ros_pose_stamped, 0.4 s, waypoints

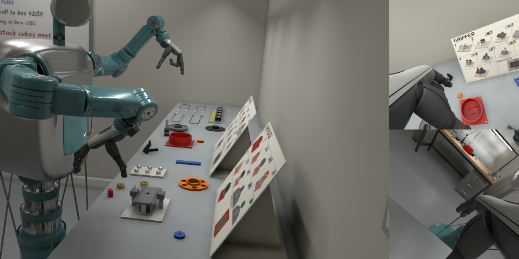R 330 -298 144, 0 0 -100, -100 -1 0, 96, tips 15 -19 119, 21 113 120, 4 113 122. L 373 507 360, -8 -29 -95, -91 -37 19, 72, tips 15 12 123, 15 -105 124, 6 -44 74. Base. Camera 671 -1260 533, -9 97 -24, 99 11 7
right_pose: {position: {x: 0.3302, y: -0.2982, z: 0.1444}, orientation: {x: 0.710, y: -0.705, z: 0.000, w: 0.002}}
right_gripper: {position: 0.0960}
right_thumb: {thumb_x: 0.0153, thumb_y: -0.0192, thumb_z: 0.1189}
right_index: {index_x: 0.0212, index_y: 0.1130, index_z: 0.1201}
right_middle: {middle_x: 0.0043, middle_y: 0.1133, middle_z: 0.1217}
left_pose: {position: {x: 0.3727, y: 0.5069, z: 0.3598}, orientation: {x: 0.827, y: -0.541, z: 0.044, w: 0.145}}
left_gripper: {position: 0.0719}
left_thumb: {thumb_x: 0.0152, thumb_y: 0.0123, thumb_z: 0.1230}
left_index: {index_x: 0.0150, index_y: -0.1053, index_z: 0.1237}
left_middle: {middle_x: 0.0058, middle_y: -0.0440, middle_z: 0.0740}
base: {forward: 0.0000, left: 0.0000, turn_left: 0.000}

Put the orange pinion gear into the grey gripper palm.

right_pose: {position: {x: 0.3300, y: -0.2983, z: 0.1447}, orientation: {x: 0.709, y: -0.705, z: 0.001, w: 0.002}}
right_thumb: {thumb_x: 0.0154, thumb_y: -0.0197, thumb_z: 0.1193}
right_index: {index_x: 0.0212, index_y: 0.1134, index_z: 0.1195}
right_middle: {middle_x: 0.0044, middle_y: 0.1133, middle_z: 0.1216}
left_pose: {position: {x: 0.4386, y: 0.5176, z: 0.2680}, orientation: {x: 0.911, y: -0.347, z: 0.035, w: 0.221}}
left_gripper: {position: 0.0721}
left_thumb: {thumb_x: 0.0151, thumb_y: 0.0120, thumb_z: 0.1231}
left_index: {index_x: 0.0148, index_y: -0.1055, index_z: 0.1242}
left_middle: {middle_x: 0.0058, middle_y: -0.0439, middle_z: 0.0739}
base: {forward: 0.0000, left: 0.0001, turn_left: 0.000}
